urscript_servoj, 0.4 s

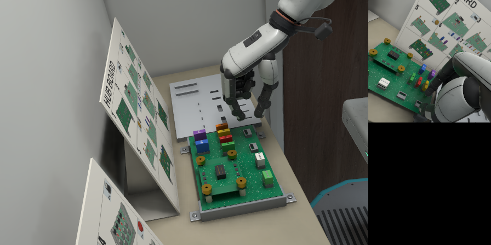R joints -15 -25 137 -21 35 11, 471 114 86, 4 3 -100, 100 7 4, 6, tips 22 46 176, 22 87 178, 9 61 105, -14 57 93, -30 55 84. Torso joints 393. Camera 528 809 561, 11 -82 -57, -99 -2 -17
servoj([-0.2703, -0.4411, 2.3898, -0.3615, 0.6055, 0.2000])
rq_move(243)
set_thumb([0.022, 0.046, 0.176])
set_index([0.022, 0.087, 0.178])
set_middle([0.009, 0.061, 0.105])
set_ring([-0.014, 0.057, 0.093])
set_little([-0.030, 0.055, 0.084])
set_torso([0.393])

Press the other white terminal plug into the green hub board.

servoj([0.0955, -0.4456, 2.3971, 0.0987, 0.6143, -0.5124])
rq_move(242)
set_thumb([0.022, 0.046, 0.177])
set_index([0.022, 0.086, 0.178])
set_middle([0.009, 0.062, 0.105])
set_ring([-0.014, 0.057, 0.094])
set_little([-0.030, 0.056, 0.084])
